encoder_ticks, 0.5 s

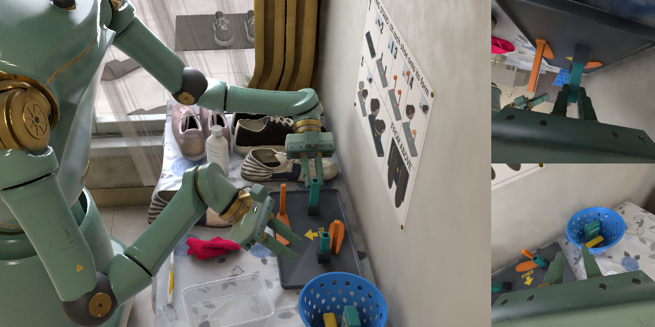R joints 43 24 -48 116 13 -101 93, 613 -155 158, 81 -16 -57, -20 -98 0, 32. L joints 55 9 -6 55 105 -97 119, 664 111 95, 14 -89 -43, 99 15 0, 17. Torso joints 88. Base. Camera 587 -969 1028, -6 77 -63, 100 8 0
2534,2317,1498,3366,2191,903,3111,32,2679,2150,1985,2669,3244,941,3407,17,88,0,0,2048

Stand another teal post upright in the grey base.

2534,2317,1498,3366,2191,903,3111,32,2684,2145,1988,2641,3240,948,3383,0,88,0,0,2048
